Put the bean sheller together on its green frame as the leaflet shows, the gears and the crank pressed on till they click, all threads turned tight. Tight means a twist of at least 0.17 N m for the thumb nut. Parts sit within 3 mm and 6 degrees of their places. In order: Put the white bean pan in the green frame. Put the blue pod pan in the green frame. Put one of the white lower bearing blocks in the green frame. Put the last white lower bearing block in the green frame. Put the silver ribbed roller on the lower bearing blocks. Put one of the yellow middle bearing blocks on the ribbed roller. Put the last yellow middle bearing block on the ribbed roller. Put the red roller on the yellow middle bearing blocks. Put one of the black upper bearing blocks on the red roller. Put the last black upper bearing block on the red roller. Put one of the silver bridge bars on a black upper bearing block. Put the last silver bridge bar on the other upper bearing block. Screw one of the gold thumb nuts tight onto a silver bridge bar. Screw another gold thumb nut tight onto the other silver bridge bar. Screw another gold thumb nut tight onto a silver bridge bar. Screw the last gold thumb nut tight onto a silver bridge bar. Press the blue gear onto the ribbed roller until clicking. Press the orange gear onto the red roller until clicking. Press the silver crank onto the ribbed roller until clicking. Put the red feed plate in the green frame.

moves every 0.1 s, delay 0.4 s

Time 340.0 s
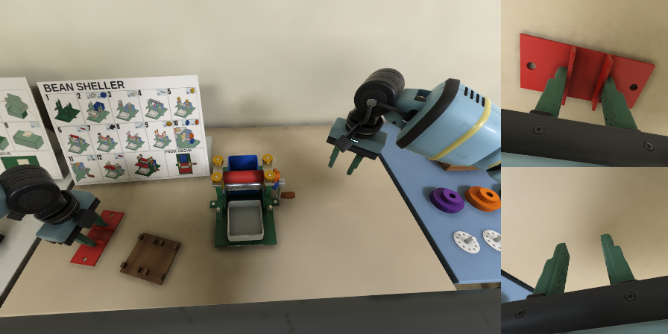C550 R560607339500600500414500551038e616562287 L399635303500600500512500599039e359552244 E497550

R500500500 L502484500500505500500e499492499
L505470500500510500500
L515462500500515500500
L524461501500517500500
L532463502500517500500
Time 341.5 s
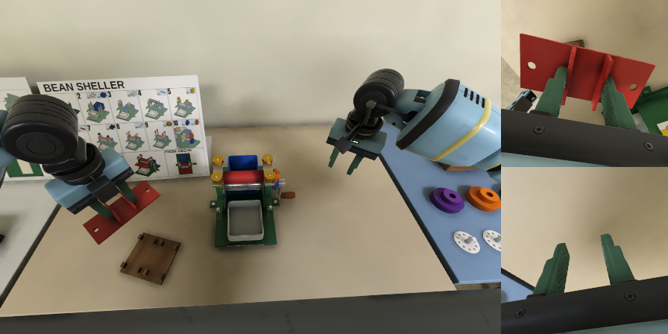C550 R559607339500600500414500551038e616562287 L439597306501600501567499574039e372540268 E497550

Re501497500 L551485502500514500500e542490530
L551487503500515499500e545492527
L551490503500517499500e547494524
L549495502500518500500e544495520
L545497503500518500500
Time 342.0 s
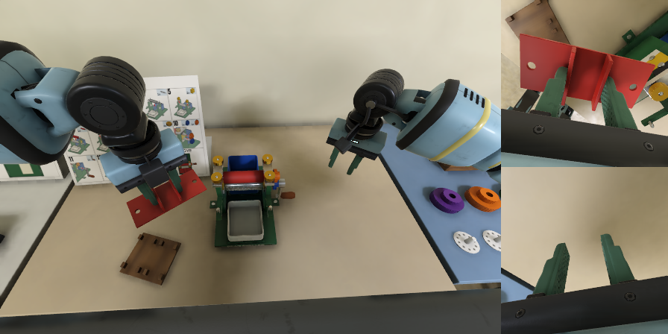C550 R559607339500600500414500551038e616561287 L464588307501600500583500556039e393533287 E497550

L537504502500518499500
L528511502500518499500
L516521501500515499500
L507529501500511500500
L502535500500506500500
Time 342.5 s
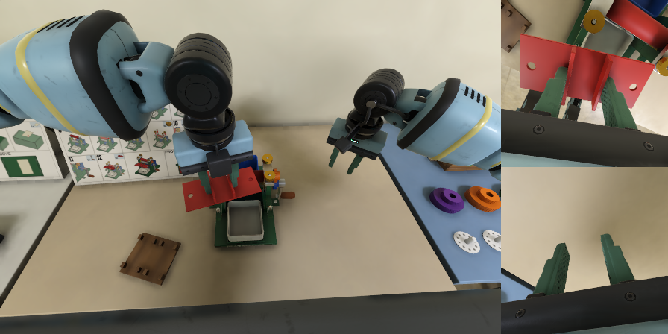C550 R559607339500600500414500551038e616561287 L491585309501600499597499526039e416532298 E497550

L500535500e500516501
L500522500
L500507500
hold
hold
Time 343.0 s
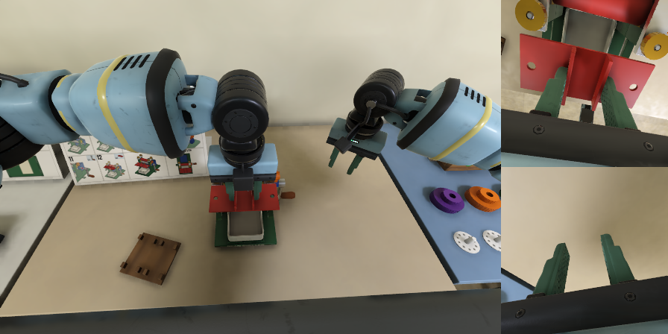C550 R559607339500600500414500551038e616561287 L497599309501600499600499505039e420541299 E497550

L499503500
L500506500
L500506499
L500506499
L500507500
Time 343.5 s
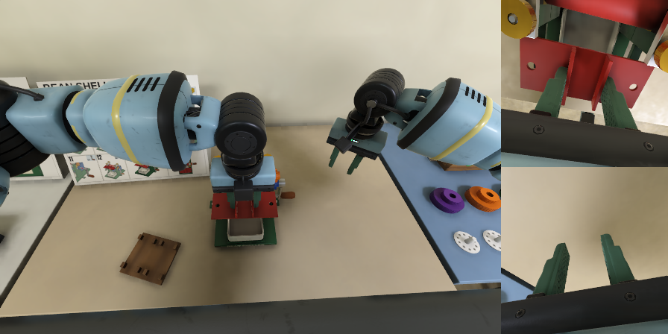C550 R560606339500600500414500551038e616561287 L497603309501600499600499506039e420542299 E497550

L500508500
L500508500
L500507500
L500505500
hold
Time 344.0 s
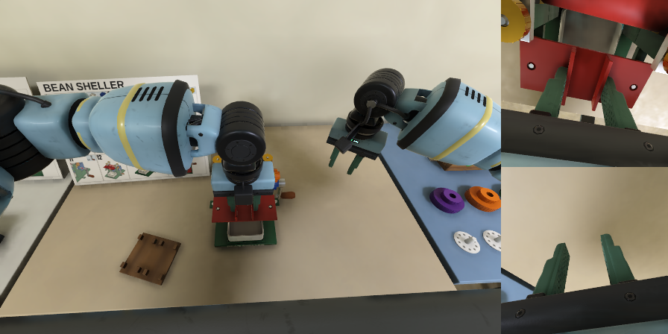C550 R560607339500600500414500551038e616561287 L497607309501600499600499506039e420544299 E497550

hold
L500501500500500500513
hold
hold
hold
L499491500
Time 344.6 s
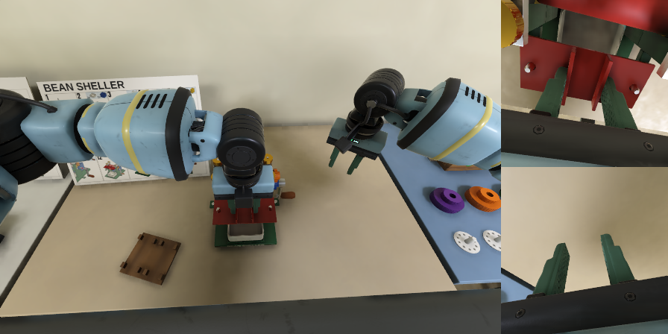C550 R560607339500600500414500551038e616561287 L497609309501600499600499506039e421545299 E497550

L498475500
L490466500
L475468498
L460474497499500500500e461483487
L451480497
